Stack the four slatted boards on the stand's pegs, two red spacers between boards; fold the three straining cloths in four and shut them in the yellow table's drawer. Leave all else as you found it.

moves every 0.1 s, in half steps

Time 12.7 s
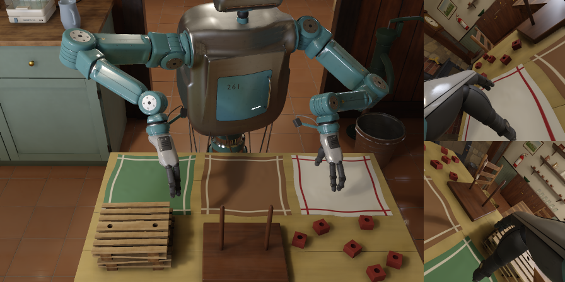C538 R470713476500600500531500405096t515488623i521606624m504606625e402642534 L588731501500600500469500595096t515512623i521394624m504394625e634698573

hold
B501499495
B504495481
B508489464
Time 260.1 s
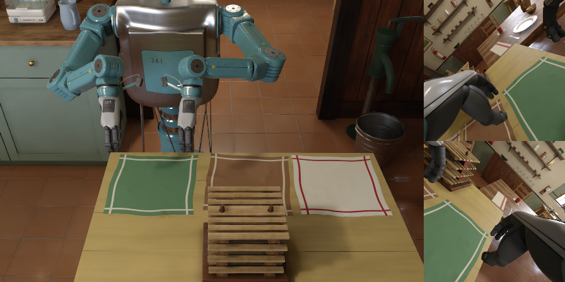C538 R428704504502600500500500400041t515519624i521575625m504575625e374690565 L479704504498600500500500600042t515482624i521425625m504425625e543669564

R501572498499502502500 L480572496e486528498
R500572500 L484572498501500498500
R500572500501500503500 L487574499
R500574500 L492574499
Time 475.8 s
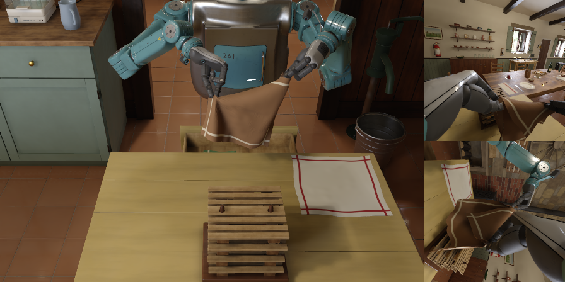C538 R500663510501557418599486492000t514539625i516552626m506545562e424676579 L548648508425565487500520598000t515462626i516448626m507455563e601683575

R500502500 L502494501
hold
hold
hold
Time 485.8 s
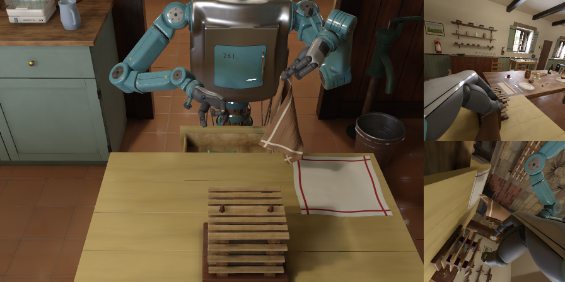C538 R500702529501526403599484497026t515518624i515575625m506544574e415710610 L548647508424564488499517598000t514462626i517448626m507455563e601682575

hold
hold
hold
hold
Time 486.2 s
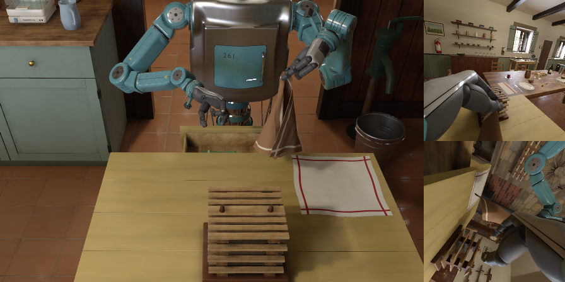C538 R500702529501526403599484497026t515518624i515575625m506544574e415710610 L548647508424564488499517598000t514462626i517448626m507455563e601682575

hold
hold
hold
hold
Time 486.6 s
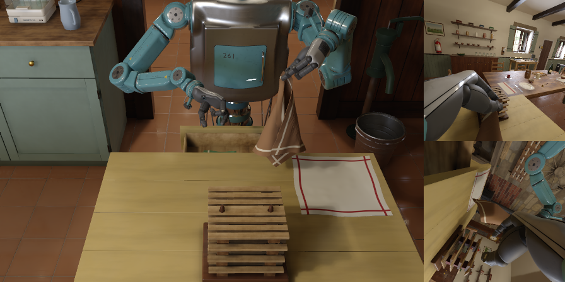C538 R500702529501526403599484497026t515518624i515575625m506544574e415710610 L548647508424564488499517598000t514461626i517448626m507455563e601682575

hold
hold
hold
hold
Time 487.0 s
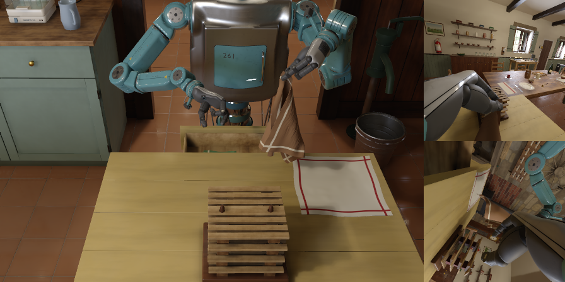C538 R500702529501526403599484497026t515518624i515575625m506544574e415710610 L548647508424564488499517598000t514461626i517448626m507455563e601682575

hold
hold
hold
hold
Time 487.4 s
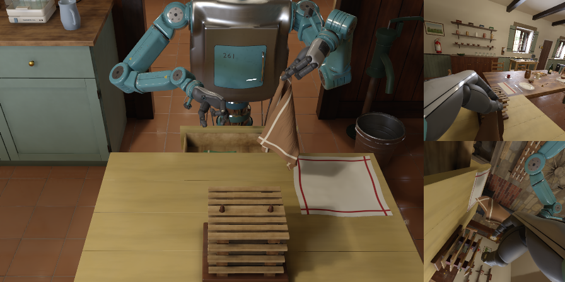C538 R500702529501526403599484497026t515518624i515575625m506544574e415710610 L548647508424564488499517598000t514461626i517448626m507455563e601682575

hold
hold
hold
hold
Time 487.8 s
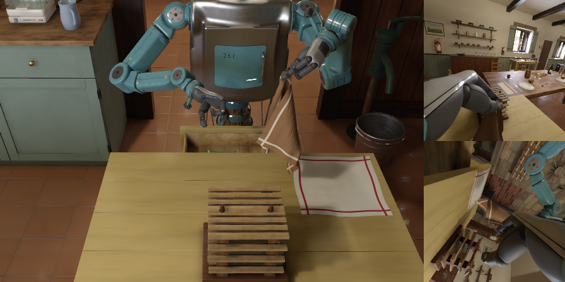C538 R500702529501526403599484497026t515518624i515575625m506544574e415710610 L548647508424564488499517598000t514461626i517448626m507455563e601682575

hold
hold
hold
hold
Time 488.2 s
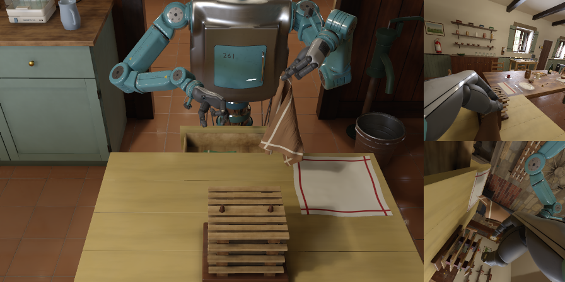C538 R500702529501526403599484497026t515518624i515575625m506544574e415710610 L548647508424564488499517598000t514461626i517448626m507455563e601682575

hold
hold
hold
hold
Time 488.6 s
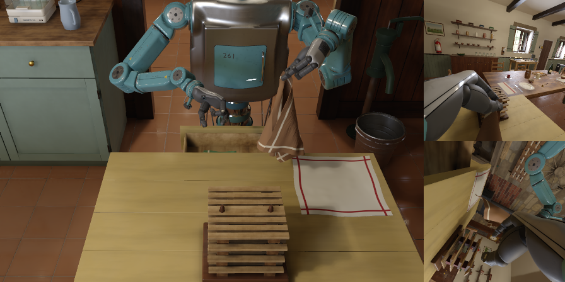C538 R500702529501526403599484497026t515518624i515575625m506544574e415710610 L548647508424564488499517598000t514461626i517448626m507455563e601682575

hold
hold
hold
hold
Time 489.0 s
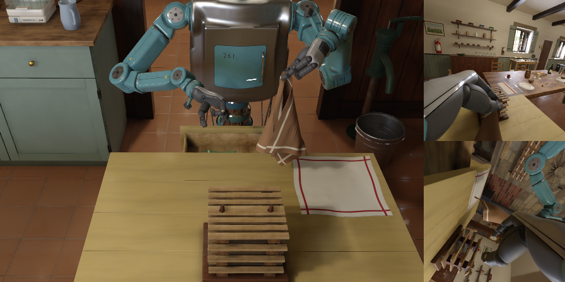C538 R500702529501526403599484497026t515518624i515575625m506544574e415710610 L548647508424564488499517598000t514461626i517448626m507455563e601682575

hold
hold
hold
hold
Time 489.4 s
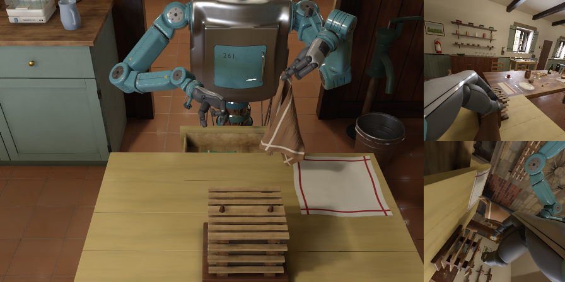C538 R500702529501526403599484497026t515518624i515575625m506544574e415710610 L548647508424564488499517598000t514461626i517448626m507455563e601682575

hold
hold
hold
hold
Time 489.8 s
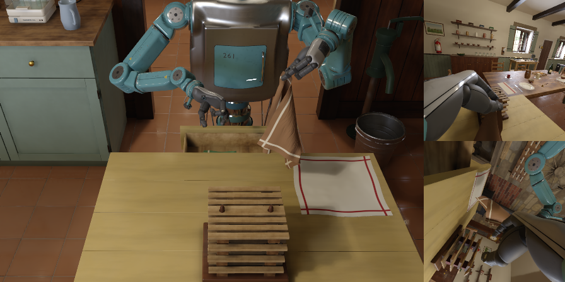C538 R500702529501526403599484497026t515518624i515575625m506544574e415710610 L548647508424564488499517598000t514461626i517448626m507455563e601682575

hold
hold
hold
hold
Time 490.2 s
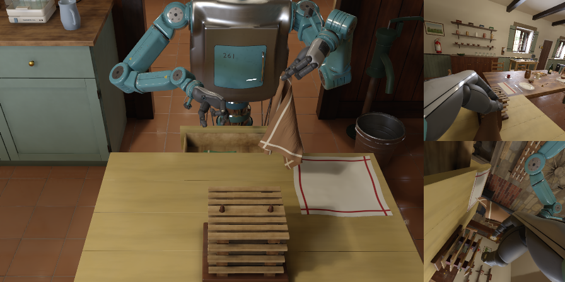C538 R500702529501526403599484497026t515518624i515575625m506544574e415710610 L548647508424564488499517598000t514461626i517448626m507455563e601682575

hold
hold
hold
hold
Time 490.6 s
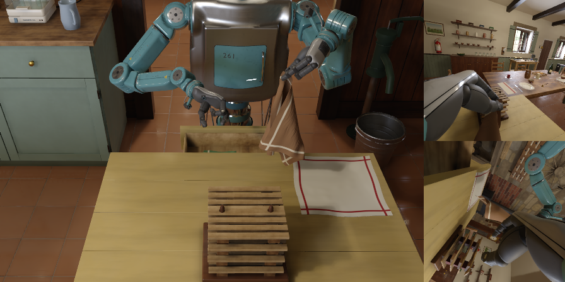C538 R500702529501526403599484497026t515518624i515575625m506544574e415710610 L548647508424564488499517598000t514461626i517448626m507455563e601682575

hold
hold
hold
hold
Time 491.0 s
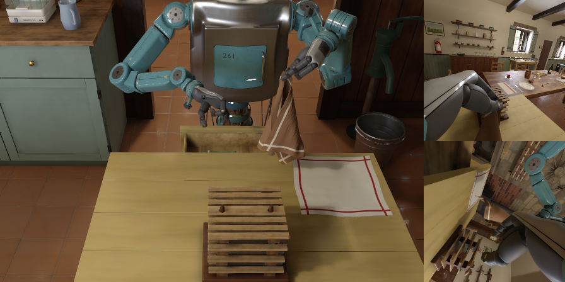C538 R500702529501526403599484497026t515518624i515575625m506544574e415710610 L548647508424564488499517598000t514461626i517448626m507455563e601682575

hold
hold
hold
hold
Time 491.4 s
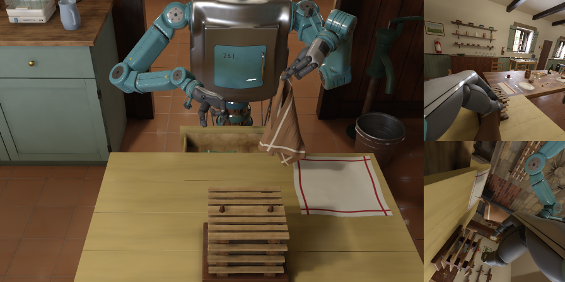C538 R500702529501526403599484497026t515518624i515575625m506544574e415710610 L548647508424564488499517598000t514461626i517448626m507455563e601682575

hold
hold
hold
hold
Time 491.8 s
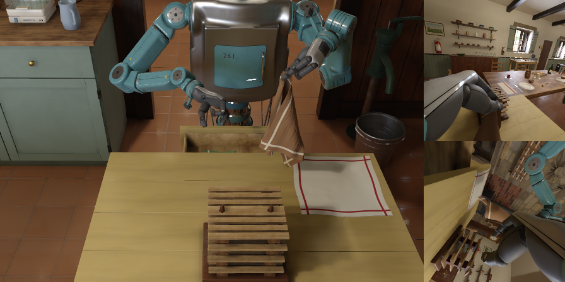C538 R500702529501526403599484497026t515518624i515575625m506544574e415710610 L548647508424564488499517598000t514461626i517448626m507455563e601682575

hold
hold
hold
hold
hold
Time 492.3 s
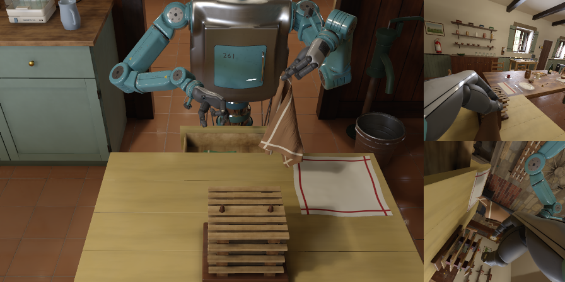C538 R500702529501526403599484497026t515518624i515575625m506544574e415710610 L548647508424564488499517598000t514461626i517448626m507455563e601682575

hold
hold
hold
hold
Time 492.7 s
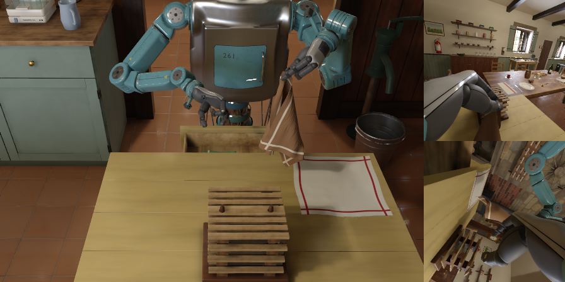C538 R500702529501526403599484497026t515518624i515575625m506544574e415710610 L548647508424564488499517598000t514461626i517448626m507455563e601682575

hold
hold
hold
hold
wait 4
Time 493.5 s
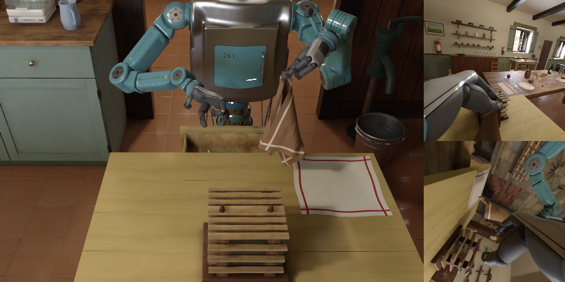C538 R500702529501526403599484497026t515518624i515575625m506544574e415710610 L548647508424564488499517598000t514461626i517448626m507455563e601682575

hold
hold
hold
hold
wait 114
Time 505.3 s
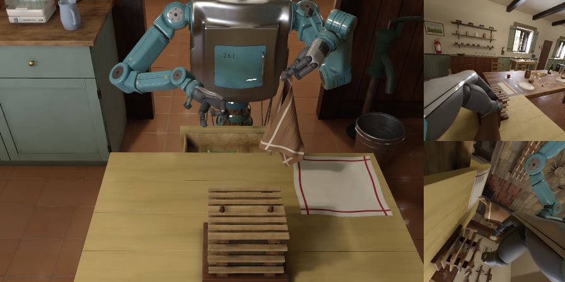C538 R500702529501526403599484497026t515518624i515575625m506544574e415710610 L548647508424564488499517598000t514461626i516448626m507455563e601682575

R503500499505500493500
R504498495510502487500
R506498490514502482500t501504499i501497500
R507496488518502477500t500501500i500499501
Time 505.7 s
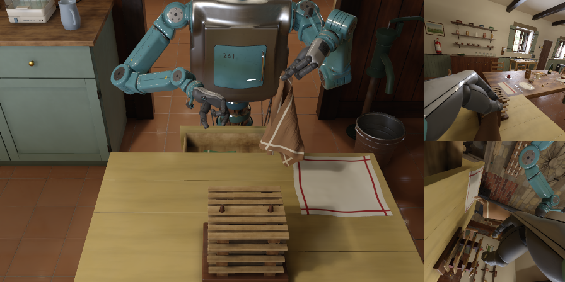C538 R501702528504534406596474494024t515520624i515574625m506544574e416711609 L548647508424564488499517598000t514461626i516448626m507455563e601682575

R509494489520502473500t500504500i500497500
R509496489521500474500t500499500i500500501
R509498489521500476500
R509496489521502476500t500499500
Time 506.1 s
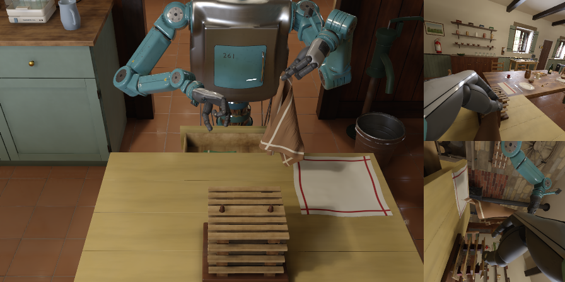C538 R503702526511547412590457488024t515520624i515574626m506544574e419712607 L548647508424564488499517598000t514461626i516448626m507455563e601682575

R509496489521502474500i500499499
R510496487520502473500i500499499
R508498486519502475500
R507498488521502476500
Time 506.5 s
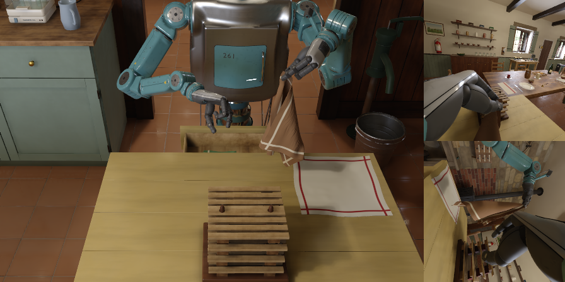C538 R506701523519557420580443479023t515520624i515573625m506544574e422713605 L548647508424564488499517598000t514461626i516448626m507455563e601682575

R507498488521502474500t500504500i500496500
R507498488520502473500t500501500i500499500
R507498488519502475500t500504500i500496500
R509498489521500476500t500499500i500501500
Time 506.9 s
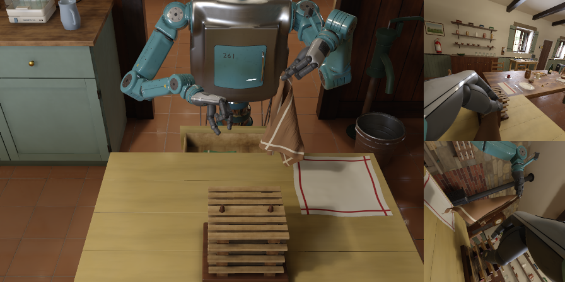C538 R507701521529563428569434470020t515522624i515571625m506544574e425715604 L548647508424564488499517598000t514461626i516448626m507455563e601682575

R510498487521500474500
R508498486520502473500t500499500i500501500
R507498488519502475500
R507500488521502476500i500501500
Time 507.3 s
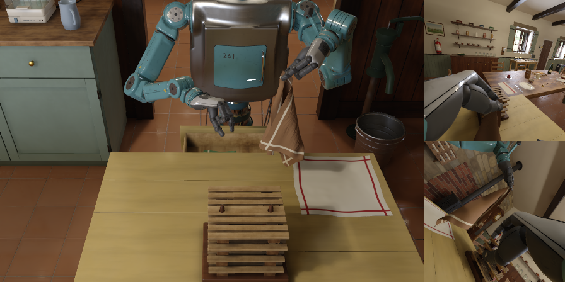C538 R510701519541567438555428458021t515522624i516571625m507544574e429716603 L548647508424564488499517598000t514461626i516448626m507455563e601682575

R507500488521502474500t500504500i500497500
R507500488521502474500t500501500i500499500
R507498488519502475500t500504499i500496499
R508500486519502475500t500499500i500501500
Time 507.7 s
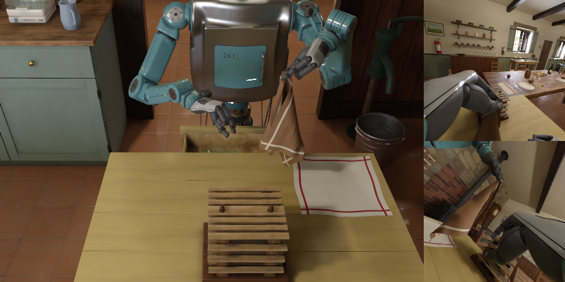C538 R512701516553567448541426446017t515524624i516570625m507544574e433718602 L548647508424564488499517598000t514461626i516448626m507455563e601682575

R508500486521502474500t500499500i499500500
R507500488521502474500t500499501
R507500488519502475500t500503500i500497500
R507502488519502475500t500501500i500499500
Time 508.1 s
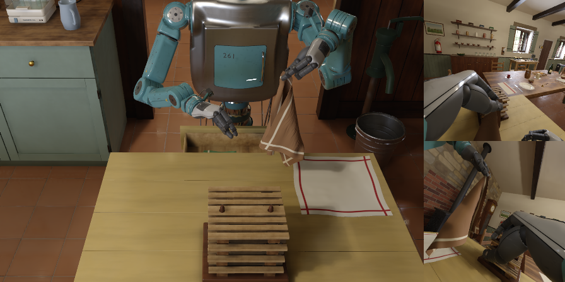C538 R514701513567562459524430433016t515525624i515569625m507544574e437720601 L548647508424564488499517598000t514461626i516448626m507455563e601682575

R507502488521502474500t500504500i501497500
R509502489521502474500t499500500i500501500
R509500489519502475500t500499500
R507500488519502475500i499500500
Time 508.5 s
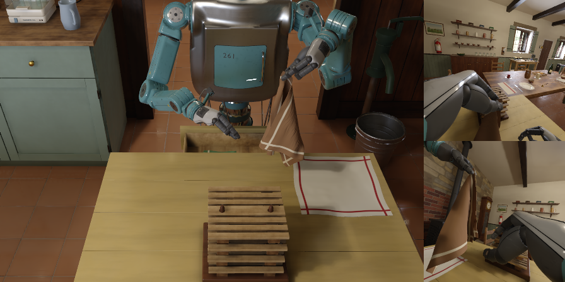C538 R516701512576555466512437423015t515526624i516569625m507544574e442721601 L548647508424564488499517598000t514461626i516448626m507455563e601682575

R508500486521502476500t500499500
R508502486521502476500
R509502489521502474500t500504500i500498500
R509502489521502474500t500501500i500499500
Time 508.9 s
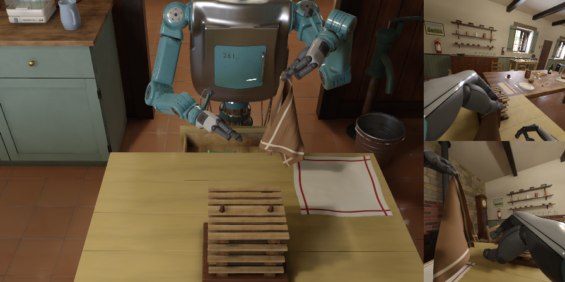C538 R519701509587543474498451413014t515527624i515568625m507544574e447723601 L548647508424564488499517598000t514461626i516448626m507455563e601682575

R509502489519502475500t500504499i501496499
R509502489519502475500t500499500i501500500
R509504489521502474500i500500501e510502496
R509504489521502474500t500499501e500496494
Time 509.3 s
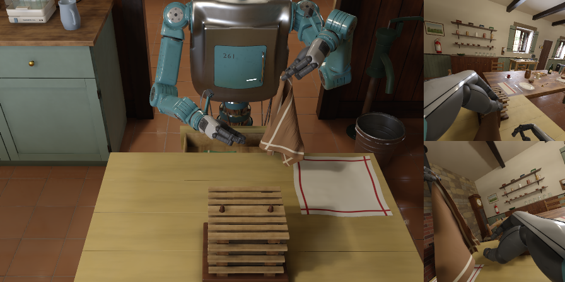C538 R521701506593529479489466407014t515527624i516567626m507544574e451724600 L548647508424564488499517598000t514461626i516448626m507455563e601682574

R507502488521502476500t500503500i500497500e499494493
R509502489521502476500t500501500i500499499e500496494
R511502489520502473500e502496494
R511504489520502473500e502496494
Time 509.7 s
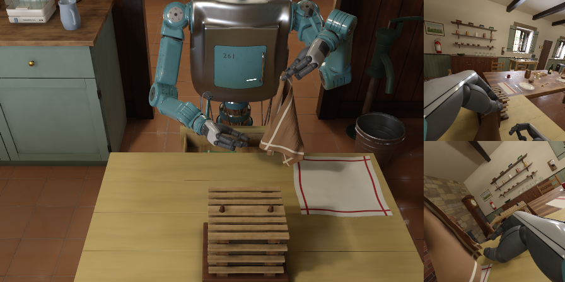C538 R523701504597514481483483403012t515528624i516566625m507544574e451723599 L548647508424564488499517598000t514461626i516448626m507455563e601682574

R508502490521502476500e502496494
R508504490520502478500e502498494
R508500492514502482500e502498494
R506502496509500489500e502498496
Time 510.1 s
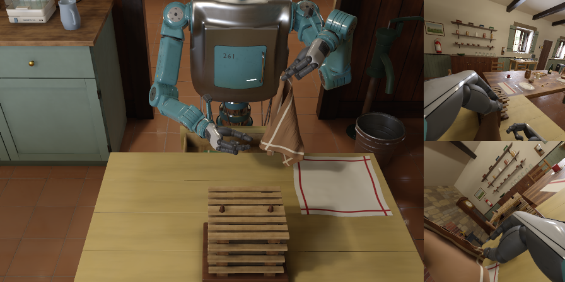C538 R525701502598501481481498402012t515528624i516566625m507544574e451722598 L548647508424564488499517598000t514461626i516448626m507455563e601682574

R503500499504500495500
hold
hold
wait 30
R501500498i500502500
